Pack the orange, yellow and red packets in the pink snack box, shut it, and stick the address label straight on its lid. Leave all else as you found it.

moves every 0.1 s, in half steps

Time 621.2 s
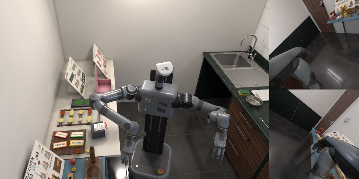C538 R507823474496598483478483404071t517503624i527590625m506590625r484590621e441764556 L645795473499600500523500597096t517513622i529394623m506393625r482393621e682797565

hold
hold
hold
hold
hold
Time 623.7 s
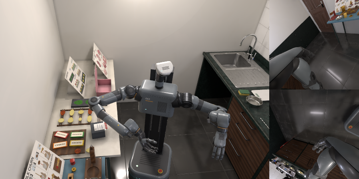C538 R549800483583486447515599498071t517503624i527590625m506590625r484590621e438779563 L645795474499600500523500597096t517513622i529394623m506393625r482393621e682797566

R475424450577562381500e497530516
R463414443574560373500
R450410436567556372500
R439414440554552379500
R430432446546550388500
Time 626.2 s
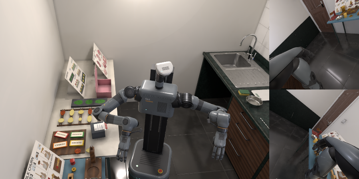C538 R500810472496599483478483404071t517503624i527590625m506590625r483590621e446802561 L645795474499600500523500597096t517513622i529394623m506393625r482393621e682797565

hold
hold
R484496509500498500500
R461492519500496500500
R434488529503494500500
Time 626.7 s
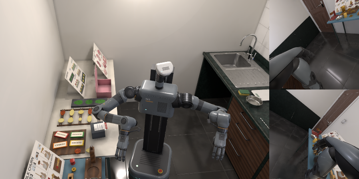C538 R496809474496598483479483404071t517503624i527590625m506590625r483590621e443802565 L645795473499600500523500597096t517513622i529394623m506393625r482393621e682797565

R411486539503492500500
R400484545503490500500
R399484547503490500500
R400482545504492501500
R402484544506492500500
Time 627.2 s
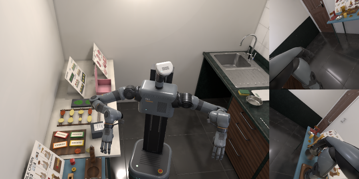C538 R470805485497599486488486402071t517503624i527590625m506590625r483590621e435795591 L645795474499600500523500597096t517513622i529394623m506393625r482393621e682797565

R400484542506490500500
R399486544503490500500
R400490545503492500500
R403498545504492501500
R406508542504490501500
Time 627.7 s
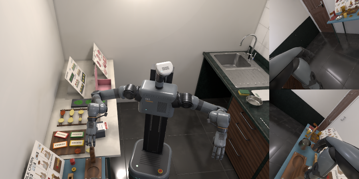C538 R443803497499599489497489401071t517503624i527590625m506590625r483590621e436797607 L645795474499600500523500597096t517513622i529394623m506393625r482393621e682797565

R406518542504490501500
R409528542506492500500
R410536540506492500500
R411544539504490501500
R414552539504490501500
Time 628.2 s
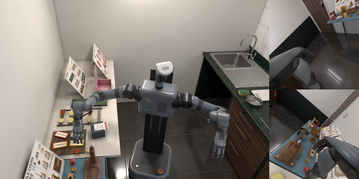C538 R418811507500600492506492400071t517503624i527590625m506590625r483590621e439801613 L645795474499600500523500597096t517513622i529394623m506393625r482393621e682797565

R417556539504490501500
R416558537504492501500
R416558537504492501500
R417558539504490501500
R417556539504490501500
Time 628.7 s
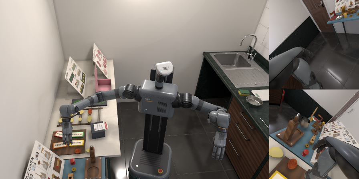C538 R394827518500600496516496401071t517503624i527590625m506590625r483590621e439803612 L645795474499600500523500597096t517513622i529394623m506393625r482393621e682797565

R416556537504490501500
R416558537504490501500
R418558537503492500500
R432548531501494501500
R450534523503494503500
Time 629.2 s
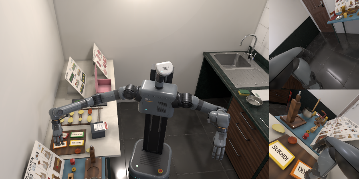C538 R372842527501600498524498403071t517503624i527590625m506590625r483590621e436799599 L645795474499600500523500597096t517513622i529394623m506393625r482393621e682797565

R471518514
hold
hold
hold
hold
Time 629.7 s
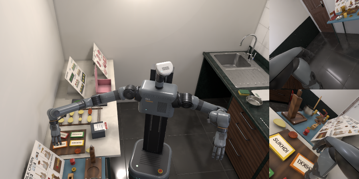C538 R368844529500600500525500403071t517503624i527590625m506590625r483590621e435798595 L645795474499600500523500597096t517513622i529394623m506393625r482393621e682797565

R497508500
R497518500
R497530503
R496540504
R496546504500502500500
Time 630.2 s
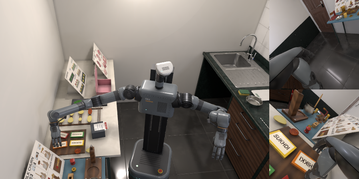C538 R367850529500600500525500403071t517503624i527590625m506590625r483590621e436799593 L645795474499600500523500597096t517513622i529394623m506393625r482393621e682797565

R495542503
R496534504
R497522503
R499510501
R500502500
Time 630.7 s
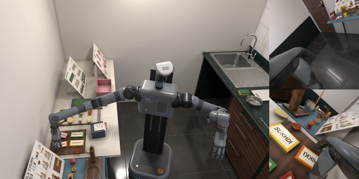C538 R366858530500600500524500403071t517503624i527590625m506590625r483590621e436800590 L645795474499600500523500597096t517513622i529394623m506393625r482393621e682797565

hold
hold
hold
R500504500
R499508501
R500510500
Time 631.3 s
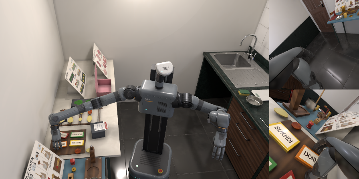C538 R366859530500600500524500403071t517503624i527590625m506590625r483590621e436800589 L645795474499600500523500597096t517513622i529394623m506393625r482393621e682797565

R500510500
R500510500
R501510501
R500500500
hold
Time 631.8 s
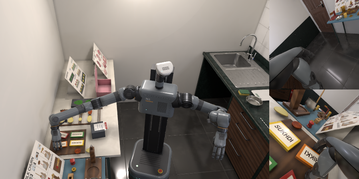C538 R366860530500600499524499403071t517503624i527590625m506590625r483590621e436801588 L645795474499600500523500597096t517513622i529394623m506393625r482393621e682797565

R500500500
hold
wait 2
Rt500502500i500498500m500497500r500497500
R500502500t500505500i500496500m500495500r501494500
hold
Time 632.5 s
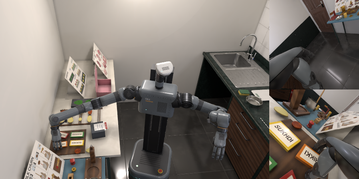C538 R366860530500600500524500403069t517504624i527589625m506589625r484589621e436801589 L645795474499600500523500597096t517513622i529394623m506393625r482393621e682797565

Rt500504500i500496500m500495500r500495500
Rt500504500i500496500m500495500r500495500
Rt500504500i500496500m500495500r500495500
Rt500504500i500496500m500495500r500495500
Rt500504500i500495500m500495500r500495500
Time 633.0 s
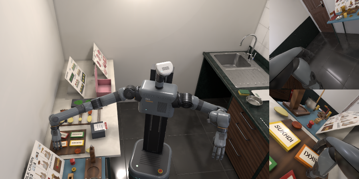C538 R366860530500600499524500403056t517510624i527583625m506583625r484581621e436801588 L645795474499600500523500597096t517513622i529394623m506393625r482393621e682797565

Rt500504500i500495500m500495500r500495500
Rt500499500i500499500m500495500r500501500
Rm500495500
Rt500504500i500498500m500499500r500499500
Rt501512499i500494499m500499499r500499500
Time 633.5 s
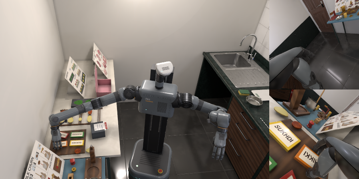C538 R366860530500600499524500403053t517509624i527580625m506578625r485579621e436801588 L645795474499600500523500597096t517513622i529394623m506393625r482393621e682797565

Rt501518498i499491499m500498499r500498500
Rt501517498m500496499r500498500
Rt501517498i499490499m500494499
hold
Rr500497500
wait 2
R500486500
R500470500
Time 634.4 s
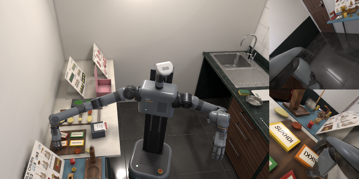C538 R366859530500600500524500403050t517512623i526579625m506578624r485578621e436801589 L645795474499600500523500597096t517513622i529394623m506393625r482393621e682797565

R502450504500502500500
R506440514501504499500
R517442534501510499500
R530450556500514500500
R538458577500518500500
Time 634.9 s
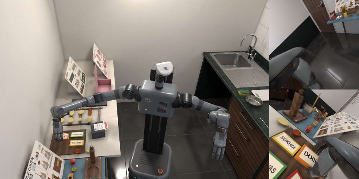C538 R370846537500600501518501402050t517512623i526579625m506578624r485578621e437801607 L645795473499600500523500597096t517513622i529394623m506393625r482393621e682797565

R546462590500522500500
R549464592499524499500
R550464594499524499500
R549466592501524499500
R549466592501522499500
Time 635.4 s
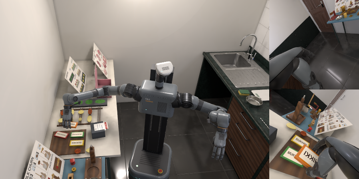C538 R385835564499600500494500400050t517512623i526579625m506578624r485578621e452805637 L645795474499600500523500597096t517513622i529394623m506393625r482393621e682797565

R549466592501522499500
R549466595500524497500
R550468594500524497500
R550468594501522499500
R550466594501522499500
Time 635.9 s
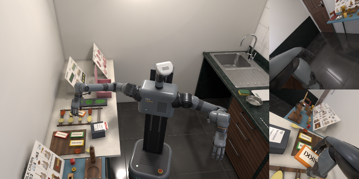C538 R398826590499600501473500404050t517512623i526579625m506578624r485578621e472808654 L645795474499600500523500597096t517513622i529394623m506393625r482393621e682797565

R550466594499524499500e575522524
R550468594500524497500e573526514
R549468592500522497500e569516513
R549468592500522497500e561522501
R550468594500524497500e559520500
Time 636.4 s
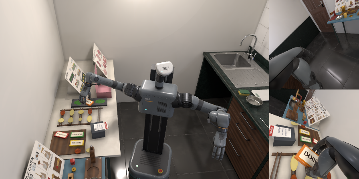C538 R411816615499600500452500412050t517512623i526579625m506578624r485578621e492813659 L645795474499600500523500597096t517513622i529394623m506393625r482393621e682797565

R550468594501524499500e561506507
R550468594501522499500
R550468594499522499500
R550468594499524499500
R552466592499524499500
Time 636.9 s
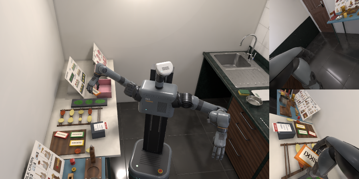C538 R425807641499600501434500425050t517512623i526579625m506578624r485578621e508812661 L645795474499600500523500597096t517513622i529394623m506393625r482393621e682797565

R552466592499522499500
R550466594501522499500
R549468592501524499500
R547472591500524500500e523494499
R544480588499522499500e505508494
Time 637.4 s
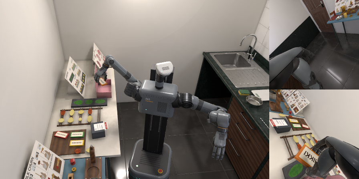C538 R438798666499600500419500441050t517512623i526579625m506578624r485578621e520808663 L645795474499600500523500597096t517513622i529394623m506393625r482393621e682797565

R537494584500522497500e508502497
R529508582501524499500e517496499
R523522579500524500500e518500495
R515536576500522500500e515506492
R505552572501522499500e509512490
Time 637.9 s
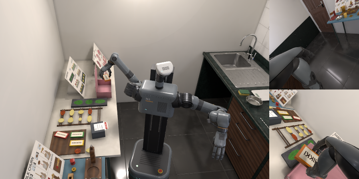C538 R444804688500600500408500460050t517512623i526579625m506578624r485578621e523808661 L645795474499600500523500597096t517513622i529394623m506393625r482393621e682797565

R500568569501524499500
R492578568503524500500
R489586566503522500500e478538480
R488588564501522501500e469540480
R486586560500522500500e476528484
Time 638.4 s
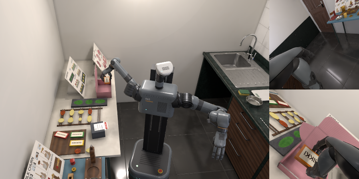C538 R442823705500600500402500479050t517512623i526579625m506578624r485578621e520816657 L645795474499600500523500597096t517513622i529394623m506393625r482393621e682797565

R490570550501518499500e477522487
R492552536503512500500e474524487
R495528517503506500500e482516490
hold
hold
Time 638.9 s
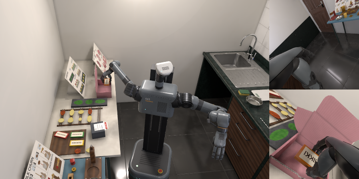C538 R441835713500600500401500489050t517512623i526579625m506578624r485578621e515819655 L645795474499600500523500597096t517513622i529394623m506393625r482393621e682797565

hold
R489510498500502500500
R477522498
R469536496
R467548495
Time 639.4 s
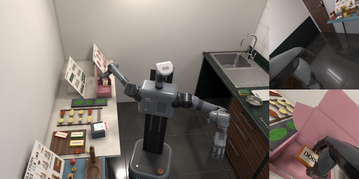C538 R436841712501600500400501490050t517512623i526579625m506578624r485578621e513821654 L645795474499600500523500597096t517513622i529394623m506393625r482393621e682797565

R480556495
R493558499
R500556500
R500554500
R501544499
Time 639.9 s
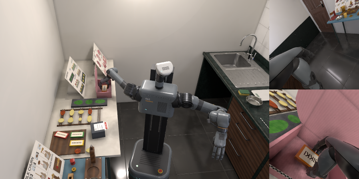C538 R434856712500600500401500490050t517512623i526579625m506578624r485578621e512824651 L645795474499600500523500597096t517513622i529394623m506393625r482393621e682797565

R501530499
R500514500
R500504500
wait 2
R500502500
R500506500499500501500
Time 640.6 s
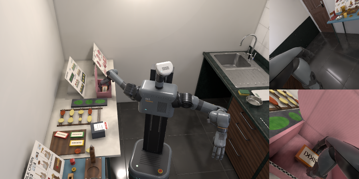C538 R434859712500600500400500490050t517512623i526579625m506578624r485578621e512825650 L645795474499600500523500597096t517513622i529394623m506393625r482393621e682797565

R500508500
R500510500
R500510500
R500508500
R500508500
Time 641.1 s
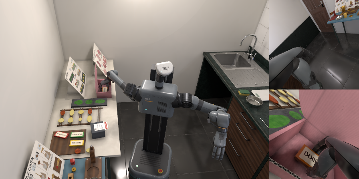C538 R434862712500600500400500490050t517512623i526579625m506578624r485578621e512826650 L645795474499600500523500597096t517513622i529394623m506393625r482393621e682797565

R500510500
R503510500e495506493
R500500500e500500500
hold
hold
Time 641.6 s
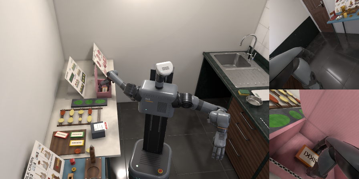C538 R434862712499600500401499490050t517512623i526578625m506578624r485578621e512826649 L645795474499600500523500597096t517513622i529394623m506393625r482393621e682797565

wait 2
R500500500
Rt500509500i500495500m500497500
Rt500501500i500499500m500499500r500499500
Rt500499500i500501500m500501500r500501500
Rt500499500i500502500m500502500r500502500
Rt500499500i500503500m500503500r500503500
Rt500498500i500503500m500503500r500503500
R500500500t500493500i501509500m500509500r499510500
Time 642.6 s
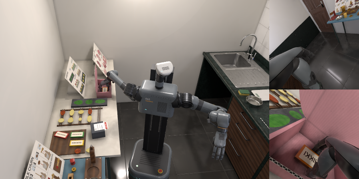C538 R434862712499600500400499490056t516509624i527582625m506581625r484580621e512826649 L645795474499600500523500597096t517513622i529394623m506393625r482393621e682797565

Ri501509500m500512500r499510500
Rm500512500
Rt500499500
hold
Rm500498500
Rm500497500
Rm500496500
